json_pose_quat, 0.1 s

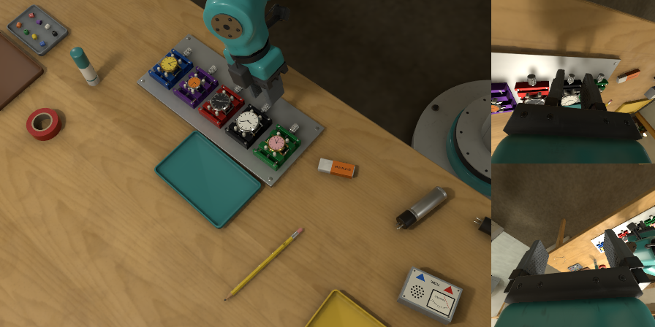R 577 -306 1120, 0 0 -100, 0 100 0, 94. L 749 -21 852, -13 24 -96, -45 85 27, 29. Camera 908 502 1699, -8 -43 -90, -93 36 -9
{"right": {"position": [0.577, -0.306, 1.120], "rotation": [0.000, 0.000, -1.000, 0.000], "gripper": 0.094}, "left": {"position": [0.749, -0.021, 0.852], "rotation": [0.032, 0.239, -0.962, -0.132], "gripper": 0.029}}

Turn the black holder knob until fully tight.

{"right": {"position": [0.577, -0.305, 1.120]}, "left": {"position": [0.739, -0.027, 0.899], "rotation": [0.015, 0.241, -0.968, -0.066], "gripper": 0.069}}
